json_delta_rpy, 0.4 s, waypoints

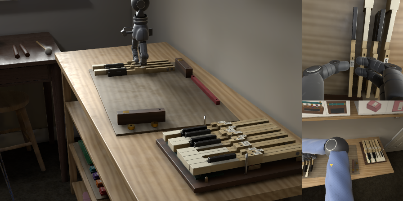R 815 98 54, 0 0 -100, 9 100 0, 14, tips 0 -19 158, 15 17 160, -15 18 161. Base. Camera 173 -1884 714, 30 88 -37, 94 -33 -1

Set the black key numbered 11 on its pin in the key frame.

{"arm": {"position": {"x": 1.3, "y": -0.6, "z": -17.5}, "thumb": {"thumb_x": 0.0, "thumb_y": 0.2, "thumb_z": -0.1}, "index": {"index_x": 0.0, "index_y": -0.1, "index_z": 0.1}, "middle": {"middle_x": 0.0, "middle_y": -0.7, "middle_z": -0.1}}}
